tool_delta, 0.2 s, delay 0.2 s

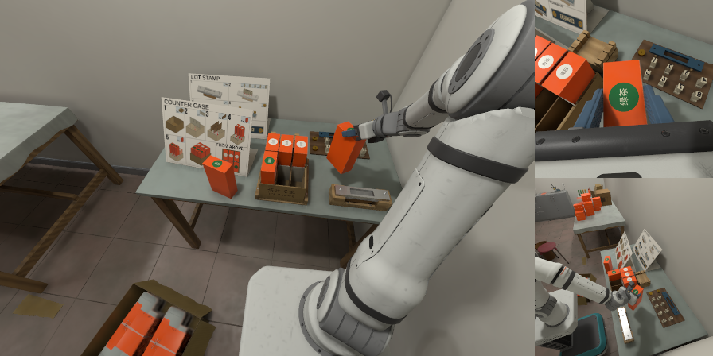R 305 473 589, -32 68 66, 90 1 43, 50. Base. Camera 750, 0 78 62, 100 0 0

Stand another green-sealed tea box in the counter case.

R519435442476504527491 B500500500
